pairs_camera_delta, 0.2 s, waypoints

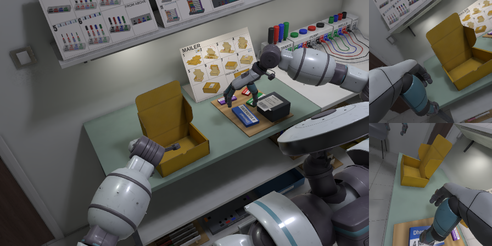R 265 -94 1519, 11 76 64, -99 1 15, 92, tips 21 2 153, 30 114 155, 6 114 155. L -147 155 1217, 2 66 75, 51 63 -58, 59, tips 22 -18 153, 30 -98 155, 6 -98 155. Base. Camera 1879, -11 -76 -64

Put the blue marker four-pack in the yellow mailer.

R: position x=+9 y=-34 z=+45 rotation rx=-1.6 ry=-13.9 rz=-11.2 grip=+1 thumb thumb_x=+0 thumb_y=+0 thumb_z=+0 index index_x=+0 index_y=+0 index_z=+0 middle middle_x=+0 middle_y=+0 middle_z=+0 | L: position x=+1 y=+0 z=+1 grip=+1 thumb thumb_x=+0 thumb_y=+1 thumb_z=+0 index index_x=+0 index_y=+0 index_z=+0 middle middle_x=+0 middle_y=+0 middle_z=+0 | base forward=+0 left=-1 turn_left=+0.0
